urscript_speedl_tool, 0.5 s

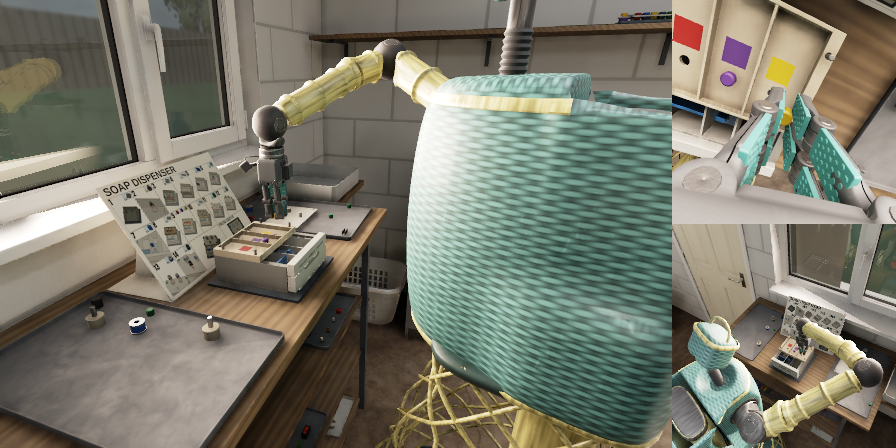R -163 353 981, 1 100 1, 24 -1 97, 11. Base. Camera 1397, 0 37 93, 100 1 0

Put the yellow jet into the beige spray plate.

speedl(in_tool([0.000, -0.026, 0.052, 0.00, 0.00, 0.13]), a=5)
rq_move(254)
set_base([0.000, 0.000, 0.000])
